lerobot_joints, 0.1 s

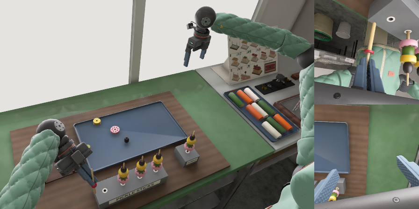R joints 131 50 -112 95 -64 98 -138, 762 -335 1198, 0 0 -100, 0 -100 0, 110. L joints 120 56 -121 104 150 -111 58, 602 332 1047, -78 -19 -59, 21 -98 4, 4. Torso joints 543. Base. Camera 208 533 1809, 48 -56 -67, -68 -72 12
{"right_j1.pos": 130.9, "right_j2.pos": 50.4, "right_j3.pos": -112.1, "right_j4.pos": 95.1, "right_j5.pos": -64.4, "right_j6.pos": 98.0, "right_j7.pos": -138.5, "right_grip.pos": 100, "left_j1.pos": 120.5, "left_j2.pos": 56.2, "left_j3.pos": -121.1, "left_j4.pos": 103.6, "left_j5.pos": 150.0, "left_j6.pos": -111.0, "left_j7.pos": 57.9, "left_grip.pos": 3, "t1.pos": 542.7, "forward.pos": 0.0, "left.pos": 0.0, "turn_left.pos": 0.0}

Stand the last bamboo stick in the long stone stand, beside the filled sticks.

{"right_j1.pos": 130.8, "right_j2.pos": 50.4, "right_j3.pos": -112.1, "right_j4.pos": 95.0, "right_j5.pos": -64.4, "right_j6.pos": 98.0, "right_j7.pos": -138.5, "right_grip.pos": 100, "left_j1.pos": 120.6, "left_j2.pos": 56.8, "left_j3.pos": -122.0, "left_j4.pos": 104.6, "left_j5.pos": 151.1, "left_j6.pos": -110.2, "left_j7.pos": 61.3, "left_grip.pos": 3, "t1.pos": 542.7, "forward.pos": 0.0, "left.pos": 0.0, "turn_left.pos": 0.0}
